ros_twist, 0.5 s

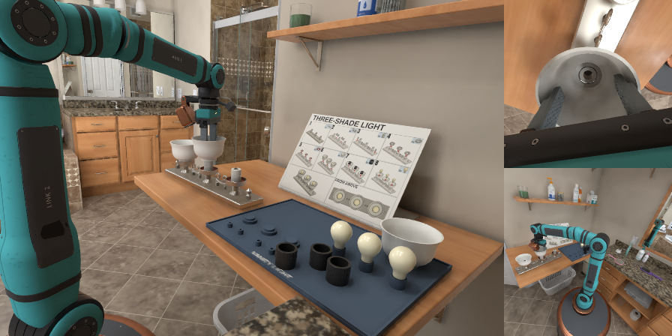R 432 401 954, 0 0 -100, -46 -89 0, 73. Base. Camera 299 -630 1156, 26 93 -26, 96 -26 5

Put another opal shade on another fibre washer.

twist: {linear: {x: -0.002, y: 0.000, z: -0.025}, angular: {x: 0.00, y: 0.00, z: 0.00}}
gripper: {position: 0.077}
cmd_vel: {linear: {x: 0.000, y: 0.000}, angular: {z: 0.000}}
